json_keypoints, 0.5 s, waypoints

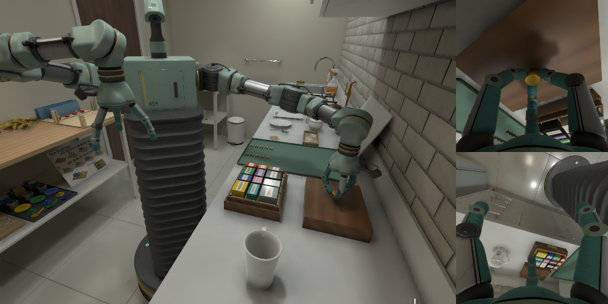R 422 -121 283, 0 0 -100, -70 71 0, 142, tips 0 -82 146, 71 41 146, -71 41 146. L 570 520 74, 0 -1 -100, 83 -55 0, 24, tips 0 22 146, 17 -9 146, -17 -9 146. Base. Camera 1082 -7 533, -86 25 -44, 27 96 1
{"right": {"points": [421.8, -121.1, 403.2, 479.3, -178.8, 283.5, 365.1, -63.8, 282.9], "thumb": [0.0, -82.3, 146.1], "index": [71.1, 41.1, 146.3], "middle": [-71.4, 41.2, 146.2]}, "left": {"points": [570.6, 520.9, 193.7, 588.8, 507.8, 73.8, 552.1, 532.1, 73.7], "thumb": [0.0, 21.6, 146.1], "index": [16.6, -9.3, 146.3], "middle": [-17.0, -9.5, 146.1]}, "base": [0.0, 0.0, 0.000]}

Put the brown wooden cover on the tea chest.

{"right": {"points": [422.1, -121.3, 403.1, 479.4, -178.7, 283.3, 365.5, -64.0, 282.8], "thumb": [0.0, -82.0, 146.0], "index": [71.1, 40.9, 146.4], "middle": [-71.4, 41.1, 146.3]}, "left": {"points": [570.8, 520.1, 238.1, 582.2, 511.5, 118.2, 559.2, 526.7, 118.0], "thumb": [0.0, 2.8, 136.7], "index": [-8.5, 4.5, 130.5], "middle": [6.4, 3.3, 131.2]}, "base": [-0.1, -0.1, 0.000]}
